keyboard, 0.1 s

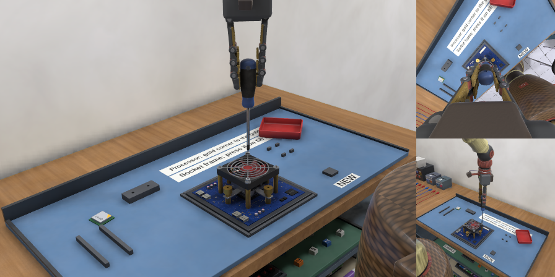R 66 334 975, 0 100 0, 100 0 -6, 31. Camera 596, -2 43 90, 100 4 0

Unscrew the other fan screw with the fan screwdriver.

> e12 x9
